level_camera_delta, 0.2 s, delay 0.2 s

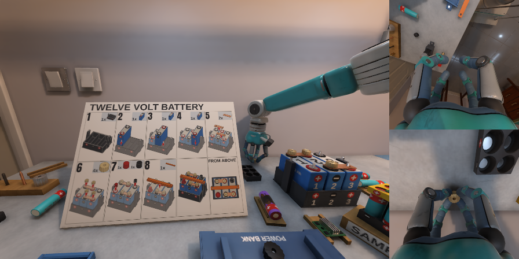R 254 260 507, 0 100 0, -74 0 68, 16, tips 0 -14 122, 15 0 122, 0 15 122, -15 0 122. L -375 -3 58, 0 100 0, 95 0 -31, 31, tips 0 23 123, 23 0 123, 0 -22 123, -23 0 123. Base. Head -20 14. Camera 281, 0 25 97, 100 0 0

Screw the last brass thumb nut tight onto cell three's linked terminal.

R516447479500453500485t500512493i482500489m500481489r518500489 L500500500500500500501t500500500i500500500m500500500r501500500 B500500500
